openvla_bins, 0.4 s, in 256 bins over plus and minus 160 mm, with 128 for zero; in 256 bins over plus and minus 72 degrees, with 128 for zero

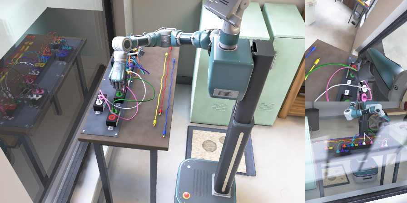R -143 -59 1406, 10 73 67, -28 67 -69, 8, tips 15 30 124, 15 64 125, 6 43 74, -10 40 66, -21 39 60. Base. Camera 1120, 0 -73 -69

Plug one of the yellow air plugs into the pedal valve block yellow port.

168 136 120 127 74 114 22 128 128 128 128 128 128 128 128 128 128 128 128 128 128 128 128 128 128
